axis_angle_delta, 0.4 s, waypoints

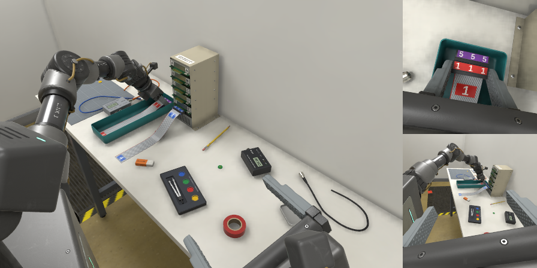R 314 -61 435, 5 98 -20, 94 2 35, 110. L 545 795 35, 53 13 -84, 24 -97 0, 54. Base. Camera 175 -240 748, 36 68 -64, 88 -48 -1

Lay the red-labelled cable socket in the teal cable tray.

right position: 0.0 0.0 0.0
left position: 0.1 0.0 0.0; rotation: -0.18 0.55 -0.81 0.1; gripper: 6.9
base: 0.0 0.0 0.0
